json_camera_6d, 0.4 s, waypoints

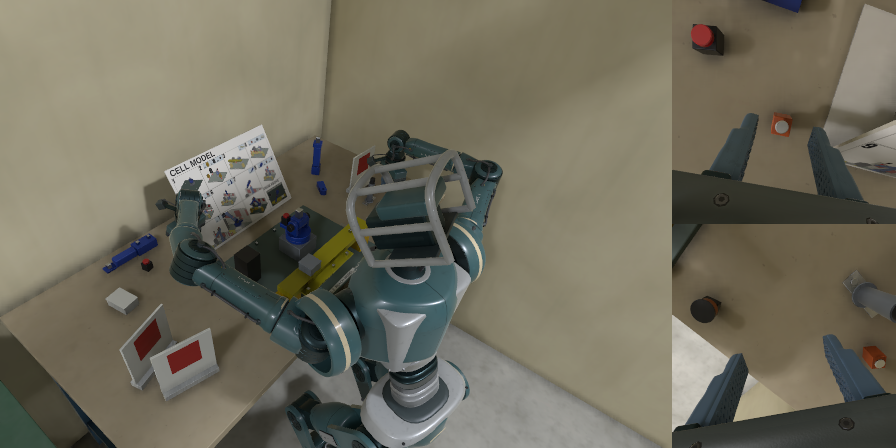R 191 -117 1535, -8 75 65, -38 -63 68, 68. L -474 62 1318, -33 60 73, 53 -52 67, 46. Base. Camera 1029, 9 -75 -65
{"right": {"position": [0.191, -0.117, 1.535], "rotation": [-0.923, 0.191, -0.335, -0.377, -0.629, 0.680], "gripper": 0.068}, "left": {"position": [-0.474, 0.062, 1.318], "rotation": [-0.780, -0.608, 0.149, 0.532, -0.518, 0.670], "gripper": 0.046}, "base": [0.000, 0.000, 0.000]}

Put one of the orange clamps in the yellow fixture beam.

{"right": {"position": [0.232, -0.170, 1.684], "rotation": [-0.967, 0.102, -0.235, -0.244, -0.651, 0.719], "gripper": 0.068}, "left": {"position": [-0.474, 0.062, 1.318], "rotation": [-0.780, -0.608, 0.149, 0.532, -0.518, 0.670], "gripper": 0.046}, "base": [0.000, 0.000, 0.000]}
